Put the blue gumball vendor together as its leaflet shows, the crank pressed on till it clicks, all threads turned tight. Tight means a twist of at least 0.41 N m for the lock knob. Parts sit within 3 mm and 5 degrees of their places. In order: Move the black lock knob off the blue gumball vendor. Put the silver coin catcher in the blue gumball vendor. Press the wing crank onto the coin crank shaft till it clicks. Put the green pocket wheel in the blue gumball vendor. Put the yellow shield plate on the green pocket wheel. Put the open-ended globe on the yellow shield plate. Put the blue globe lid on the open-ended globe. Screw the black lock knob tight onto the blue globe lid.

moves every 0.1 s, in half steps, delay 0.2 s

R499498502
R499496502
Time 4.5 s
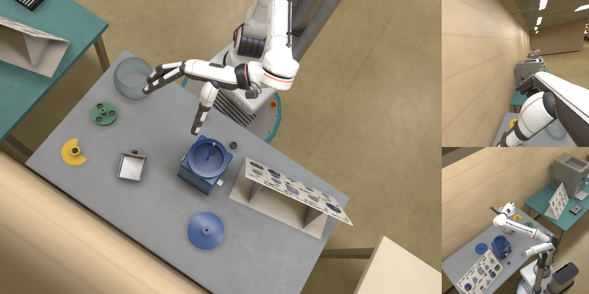C572 R498730346445568450423482561136t521485675i530648677m506649678r482650673l460647646e573724460

R499486502e500488500
R499474502e500474500
R501462503e500462500
R501454503e500458500
R499446502e499456497
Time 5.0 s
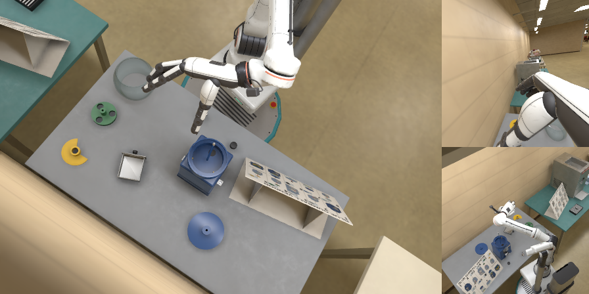C572 R498724346445568451423482561136t521485675i530648677m506649678r482650673l460647646e573720459

R498450503e499458497
R498456503e500460500
R501460503e499460502
R501460503e500458500
R499460502e500458500
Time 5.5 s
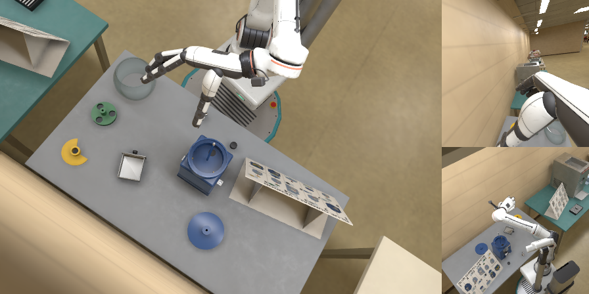C572 R498711346445568451423482561136t521485675i530648677m506649678r482650673l460647646e573708459

R499458502e500458500
R499458502e500458500
R499456502e500458500
R499456502e500458500
R499458502e500458500
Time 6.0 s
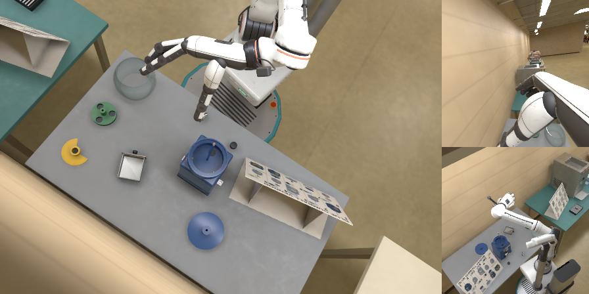C572 R498701346445568451423482561136t521485675i530648677m506649678r482650673l460647646e573697459

R500456504e500458500
R500460504e501460503
R499464502e501460503
R499474502e501462503
Re501478503
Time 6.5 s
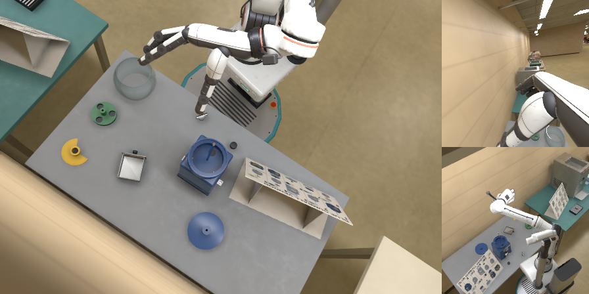C572 R498689346445568450423482561136t521485675i530648677m506649678r482650673l460647646e573686459

hold
R499498502
hold
hold
hold
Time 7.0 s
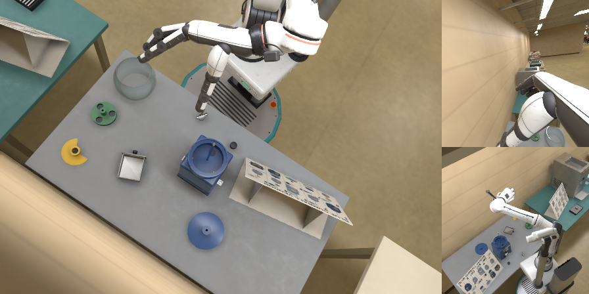C572 R498688346445568451423482561136t521485675i530648677m506649678r482650673l460647646e573683460

B497497502
B489490507
B480481513
B471473518
B464466523
B459462527
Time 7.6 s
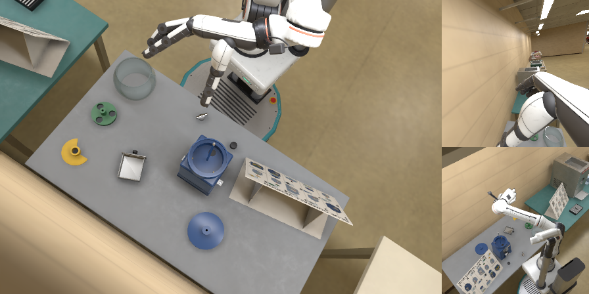C572 R503689354447568449421482558136t521484675i530648677m506649678r482650673l460647646e573683470

B456458529
B455457530
B455457530
B458460528
B463464525
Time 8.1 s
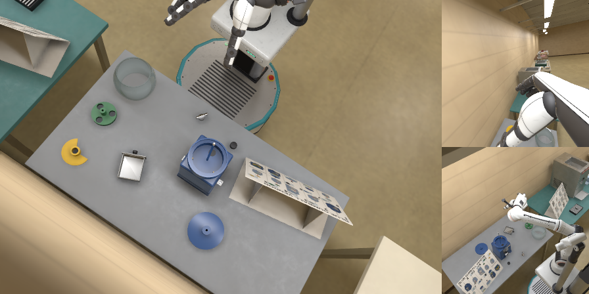C572 R516688382454567443414482549136t521484675i530648677m506649678r482650673l460647646e572683502

B468470521
B477479515
B486488509
hold
hold
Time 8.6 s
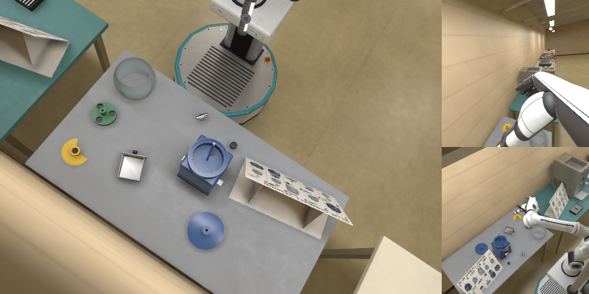C572 R522688396457567440412482543136t521484675i530648677m506649678r482650673l460647646e570683522

hold
hold
hold
hold
R499500501i498500500m500486500r500495501
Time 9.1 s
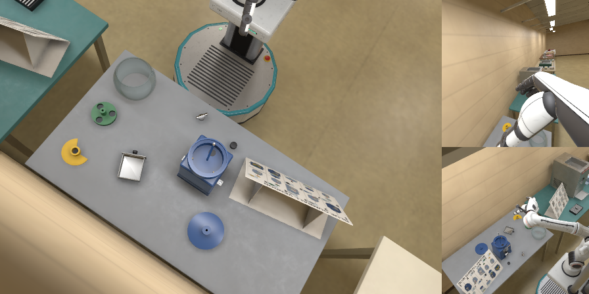C572 R522688395457568440412482543136t521484675i530648677m506649678r482650673l460647646e570683521

Ri495500500m500451489r500467498l502482507
Ri493500499m502423457r502419471l506440504
Ri494500499m503434436r503418436l510413472
Rm504467448r503451428l508434436
Rm501492476r501488453l504472443
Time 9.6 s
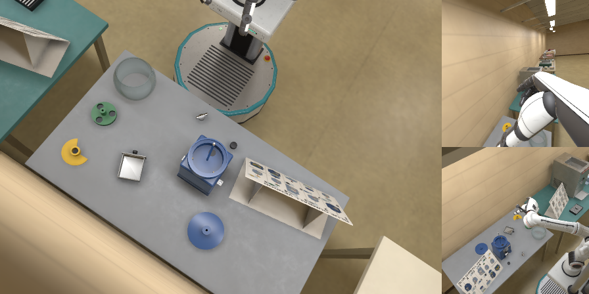C572 R522689395457568440412482543103t521484675i523648676m507570635r484569642l466582647e570683521

Rm500498490r501500483l501498470
Rm500500494l500503492
Rm500500495r500500499l500501495
Rr500500499
Rl500500498
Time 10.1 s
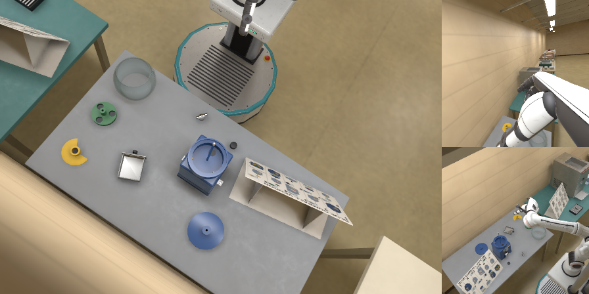C572 R522689395457568440412482543100t521484675i522648676m509562606r486557595l470556587e570683521

hold
Rt500502500i500493502
R497520503508494491500t500507501i500486502l501500499
R497546503518486481500t500512501i500482501
R496572502525478471500t500515501i500487500
R496590499527472463500t500513500i500488500
R497602497527468457500t500512500i500487500
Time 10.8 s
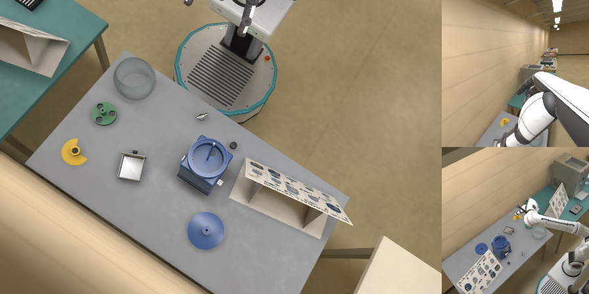C572 R522696395468576444407487535081t522494676i522631678m509562605r486557594l470556585e571683523

R500608494524466457500t500513500i500487500
R504606493516466457500t500513500i500495500
R507610490509466456500t500511500i500495500
R508608489500468456500t500504500i500492500m500500499r500500499
R511606488495472459500t500499500i500499500m501500500r500501500
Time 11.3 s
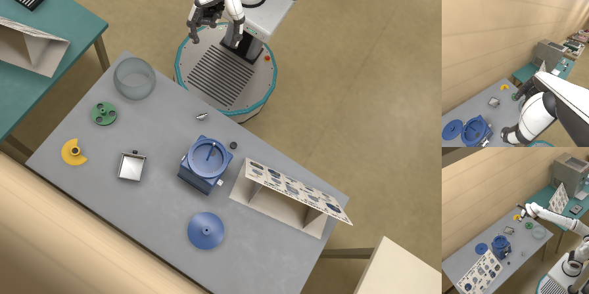C572 R525725393517590460402521506052t522515677i522615678m509562605r486557594l470556585e572683520

R514610486489478459500t500502500i499500500m500500501r500501500
R518610484484484462500t500514499i500489499m500500498r500500498l500500498
R522614483478492465500t500501500i499500500m499500500r500499500l500499500
R526616481477500467500t500499500i500503500r500500501
R531616480477508472500m500500502l500500501
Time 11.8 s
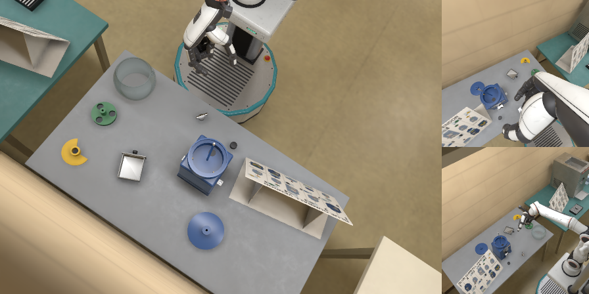C572 R532757388559570461420556480036t522526676i521605678m509562604r486557592l470556584e570683515

R535620478480514478500
R538620481484520485500
R541616481489524492500
R545616482494526500500
R545614485499528507500
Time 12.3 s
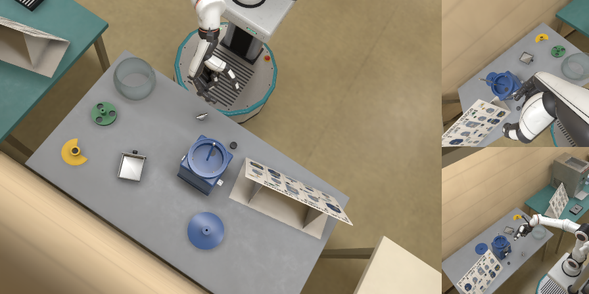C572 R541785381566551445429567477045t522521676i521612678m509562606r486557594l469556585e566683507

R541600492500526511500
R532582498502522513500
R528576499503520511500
R524572501502518513500
R521566504499516513500
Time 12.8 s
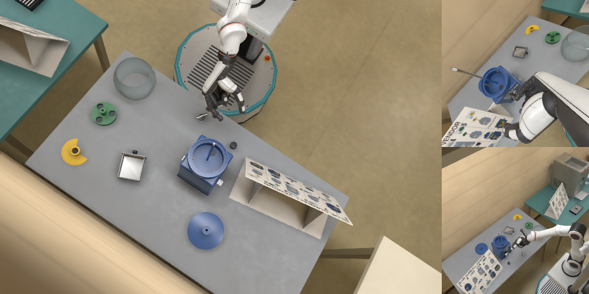C572 R551811376550555433422562492045t522521676i521612678m509562606r486557594l469556585e565686494

R521562507497514511500
R521562507497512514500
R521576512499514521500
R523590519501518531500
R523590525507518539500
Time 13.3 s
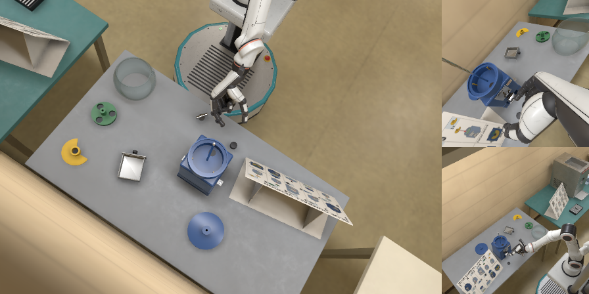C572 R556829376533559427414551502045t522521676i521612678m509562606r486557594l469556585e569691478

R518578528511516544500
R513568529517514543500
R510558527518514539500
R508546524518514531500
R505532518515512522500
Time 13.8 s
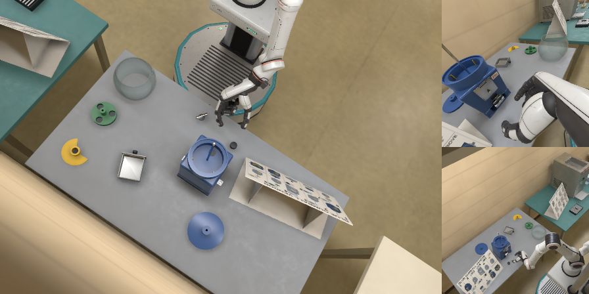C572 R559853383496573431403512519045t522521676i521612678m509562606r486557594l469556585e586708457

R503516511510508513500
R502506504
hold
hold
R499498501
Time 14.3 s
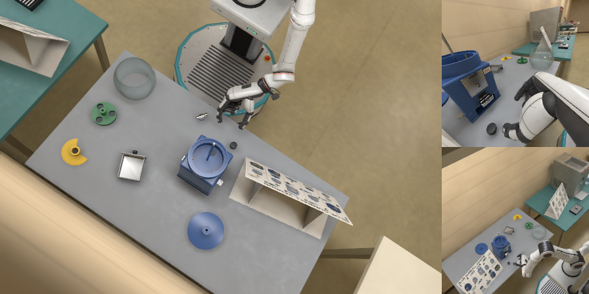C572 R559858386484577438403500525045t522521676i521612678m509562606r486557594l469556585e592714453

hold
hold
R497496503
hold
R500498503
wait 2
R508514480t500507500i500495500
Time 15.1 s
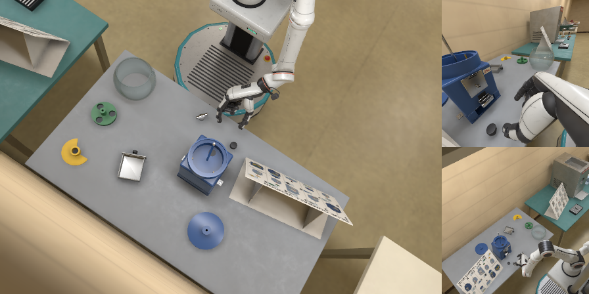C572 R559857386484577438403500525045t522521676i521612678m509562606r486557594l469556585e592714453

R519530457
R526538447i500495500
R524538449t499504500i500496500
R519536454t500504500i500496500
R512532459500500500500t500504500i500496500
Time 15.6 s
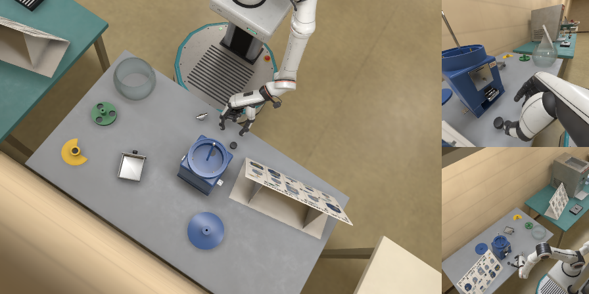C572 R563864377483577438403500526036t522527676i521607678m509562606r486557594l469556585e595723446

R505528469t500504500i500496500
R498524479t500504500i500496500
R497514489t500504500i500496500
Rt500504500i500496500
Rt500504500i499496500
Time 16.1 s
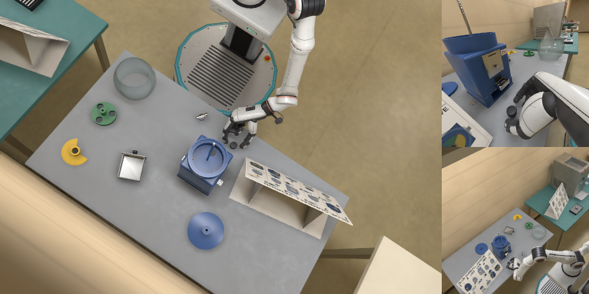C572 R565872367483577438403499526027t521533677i522602678m509562606r486557594l469556585e596732441

Rt500504500i499496500
Rt500504500i500495500
Rt500504500i500495500
Rt500504500i500495500
Rt500504500i500495500
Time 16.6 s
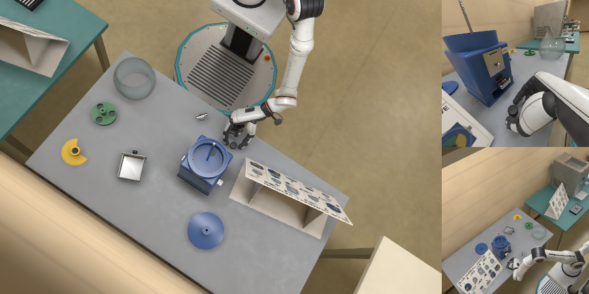C572 R565873367483577438403500526018t521539677i522596678m509562606r486557594l469556585e596732441

Rt500504500i500495500
Rt500504500i500494500
Rt500503499i500495499m500500499r500500499
Rt501511496i502488496m500500496r500500496l501500497
Rt502518494i503482494m500499495l501501496
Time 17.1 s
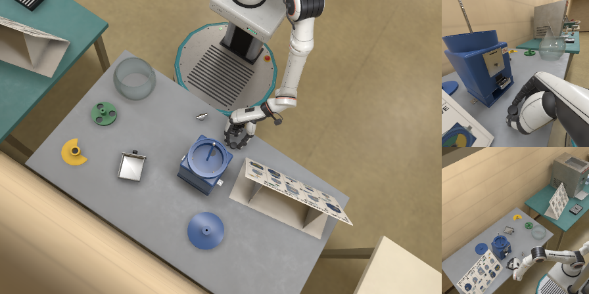C572 R565872367483577438403500526012t522543677i522591679m509562606r486557594l469556585e596732441

Rt502520494i503482494m500500495r500500496
R499494501t501520494m500500495r500500496l501501496
R500476503m500500496r500500496
R507454507m500500496r500500496l501501497
R532446519i502482494m500500496r500501496l500501497
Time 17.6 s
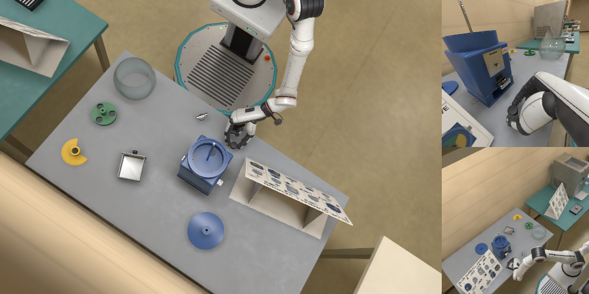C572 R565872367483577438403500526010t522544676i522589678m509562599r486557588l470557579e596730442

R553456529m500500496r499501496l500501497
R557492530m500500496r499501496l500501497
R544526526m500500496r499501497l500501497
R523540516
R506534506t502519495m500502498r500502498l500501498
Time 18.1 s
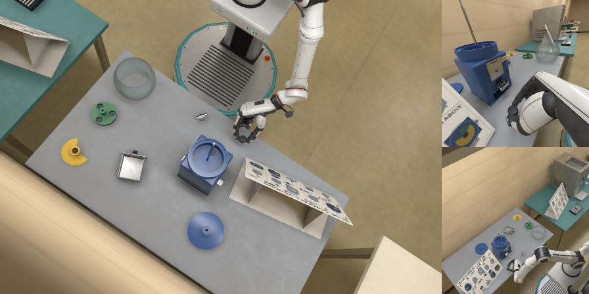C572 R575864373483577438403500526010t521544676i522589678m509562592r486558582l469559574e602726448

R499528501
R499524501
R499514504
hold
hold
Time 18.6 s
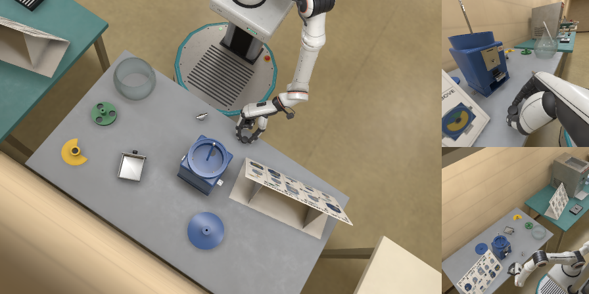C572 R577873374483577438403500526011t522544676i522589678m509564589r486560580l469560572e604732445

R499500501
Rt501515496i502486496r500501499
Rt500505499i500495499r500501500
R500498503t500499500i500501500r500499500
Rt500499500i500501500r500499500
Rt500498500i500502500
Rt500498500i500502500
Rt500494500i500506500m500499502r500500502l500499502
Rt500491500i500509500m500501505r500499505l501496504
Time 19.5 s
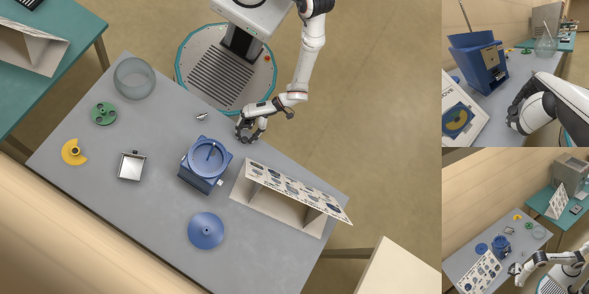C572 R577873374483577438403500526016t522540676i522593678m509564590r486559580l469560572e604732445

Rm500498509l501497507
Rm499500508r500498509l501499504
R500494506m499499508l500501505
R503472523t500494500i500506500m500498505r499499506l500500504
R502450541t500488500i500511500m500499505l500500504
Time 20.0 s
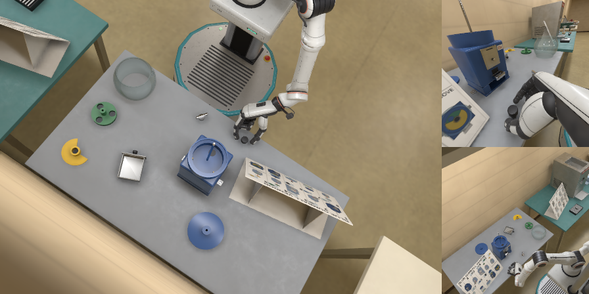C572 R577872374483577438403500526028t522532676i522601678m509563600r486557589l469557579e604731445

R477440553501498499500t500484500i500515500r500500503
R442446555503498500500t500482500i500517500l501500502
R408460542504496498500t500482500i500517500
R386474524504496498500t500482500i500517500m500500501l501499501
R377486507506498500500t500486500i500513500l500499501
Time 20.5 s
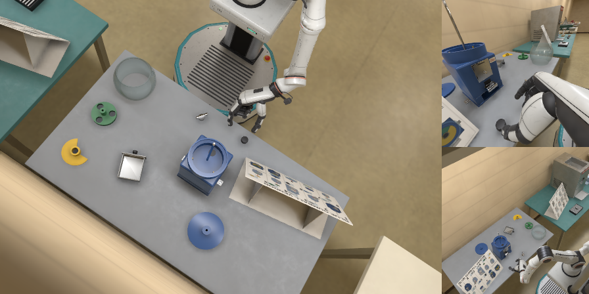C572 R567860386486578439403500523062t522510677i522624678m509562605r486557594l470557584e596715453

R375494497504498501500
R372500489
R375504486501500501500
R374504479503500500500
R378506477503500500500
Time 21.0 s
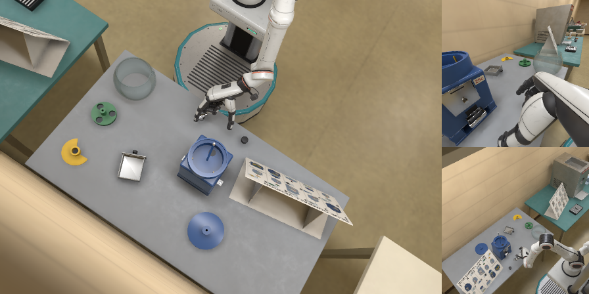C572 R533859384488580442402500520082t522496677i522637678m509562606r486557594l469556584e573712451

R378508472501498501500
R379510470
R379508467501500501500
R380508466501500501500
R380506460501500501500
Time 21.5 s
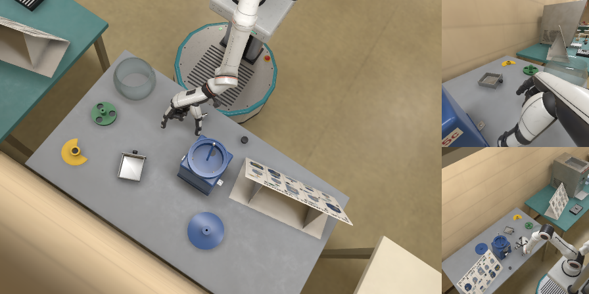C572 R501862376490582443402501518082t522496677i522637678m509562606r486557594l469556584e551717449

R382506459501500501500
R386504457501498501500
R390502456503498503500
R410498461
R434496468501500501500
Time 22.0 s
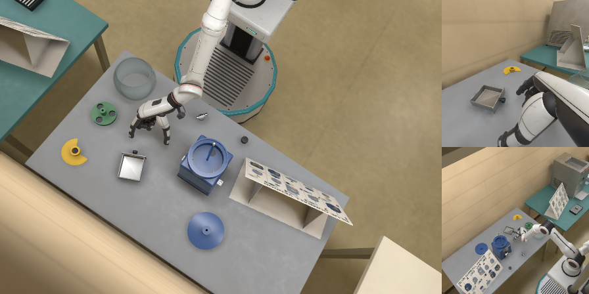C572 R470865365492583446401500516082t522496677i522637678m509562606r486557594l469556584e535727449

R464496482
hold
hold
hold
hold
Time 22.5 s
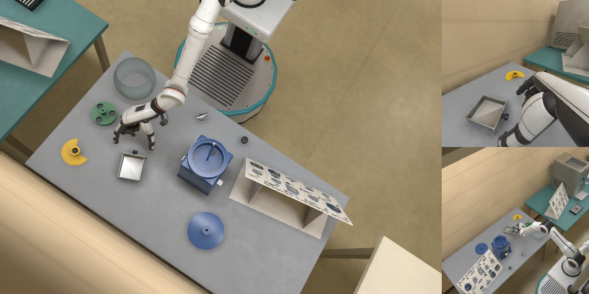C572 R461864361491584446401500516082t522496677i522637678m509562606r486557594l469556584e531731449

hold
hold
R503498500
hold
hold
hold
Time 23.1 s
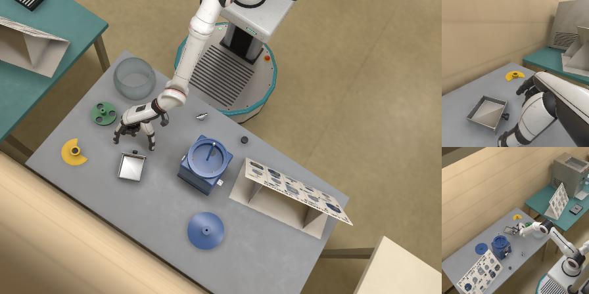C572 R461864361491584446401500516082t522496677i522637678m509562606r486557594l469556584e531731448

R498510473t500505500i500496500
R497520445499498499500
R497526439t500505500i500496500
R496526446t500505500i500496500
R498526459t500505500i500496500
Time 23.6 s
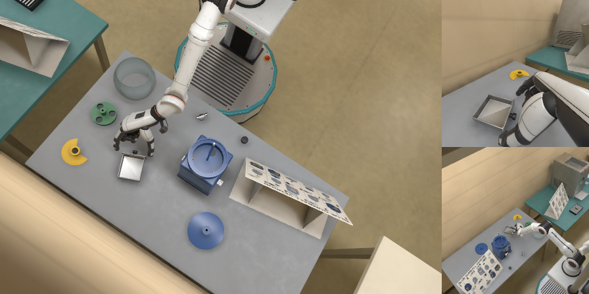C572 R460868352492584446401501515075t522501677i522633678m509562606r486557594l469556584e531738445

R498524473t500505500i500496500
R498514487t499505500i499496500
Rt499504500i499496500
Rt500504500i500496500
Rt500504500i500497500
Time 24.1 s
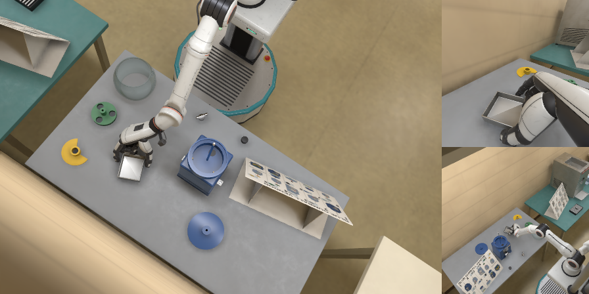C572 R460874345492584446401501515064t521508677i521626678m509562606r486557594l469556584e531747441

Rt500504500i500496500
Rt500504500i500496500
Rt500504500i500496500
Rt500499500i500496500
Rt500505500i500495500m500500499r500500499
Rt501519499i502482499m500500496r500501496l501500497
Rt502533496i503471496m500499495r500500496l501501496
Rt502535495i503467495m500500495r500500496
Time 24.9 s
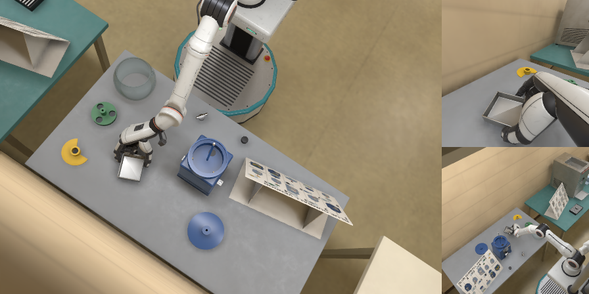C572 R460874345492584446401500515057t521513677i521619678m509562605r486557593l469556584e531747441

Rt502537495i503465495m500500495r500500496l501501496
Rm500500496r500500496
Rm500500496r500501496l501501497
R500496503t502537494m500500496r500501496l500501497
Rm501500496r499501496l500501497
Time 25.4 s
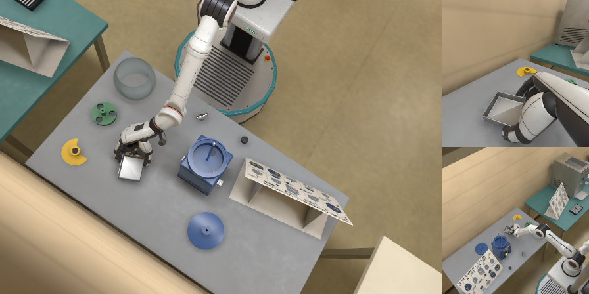C572 R460874345492584446401501515054t521515677i522618678m509561596r486557586l470557578e531747441

Rm501500496r499501496l500501497
Rt503536494m500501496l500501497
hold
R500482503m500502498r500502498l500501498
R500456503
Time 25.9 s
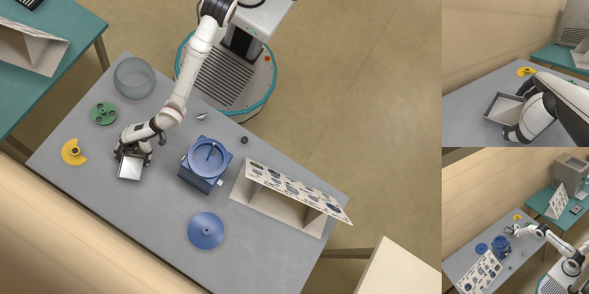C572 R460874345492584446401500515054t521515677i522619678m509562590r486559581l469559573e531746441

R509434514
R523428531500504500500
R542430551500508500500
R561434567500508500500
R575444578501510499500
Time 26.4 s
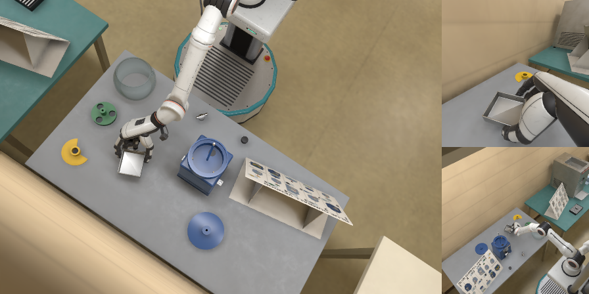C572 R464858351490583446402500518055t521515677i522619678m509564589r486560579l469560572e535731446

R584454580503510500500
R589464577503510500500
R594470576501508499500
R599476576501508499500
R599482573501510499500
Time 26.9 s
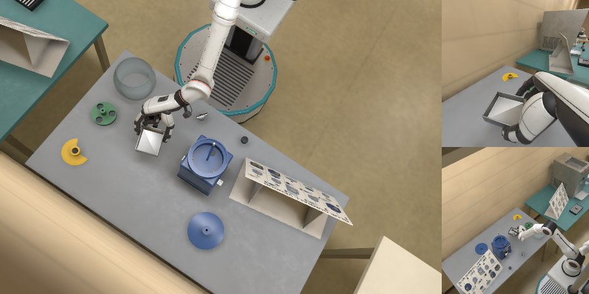C572 R487846372485583447404500527054t521515677i522619678m509564589r486560579l469560572e549710456

R603490568501510499500
R605496564501510499500
R612502560503510497500
R613508553501510499500
R614518543501510499500
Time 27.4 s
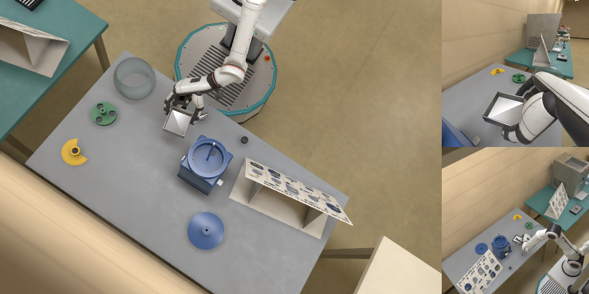C572 R515844390480583448407500536054t521515677i522619678m509564589r486560579l469560572e565702462

R615528530501512499500
R612540510501512499500t504536495r499501500
R610552489501514499500
R595562464501514496500
R575566442501512496500
